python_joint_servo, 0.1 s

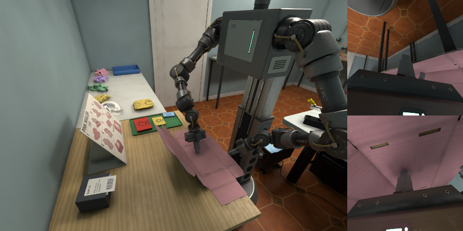R joints 50 -1 -101 72 -40 -22 55, 376 115 18, -1 43 -90, -100 -3 0, 0. L joints 0 46 -92 107 34 -28 6, 197 174 -6, 47 -43 -77, 81 55 18, 0. Torso joints 904. Base. Camera 729 685 667, -29 -80 -53, -94 35 0
right.servo_j([0.867, -0.010, -1.769, 1.249, -0.706, -0.385, 0.952])
right.gripper.move(0.000)
left.servo_j([0.002, 0.804, -1.614, 1.874, 0.602, -0.481, 0.106])
left.gripper.move(0.000)
torso.move(0.904)
base.move(0.000, 0.000, 0.000)

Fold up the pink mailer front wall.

right.servo_j([0.859, -0.018, -1.775, 1.225, -0.697, -0.377, 0.941])
left.servo_j([0.010, 0.825, -1.609, 1.917, 0.593, -0.504, 0.101])
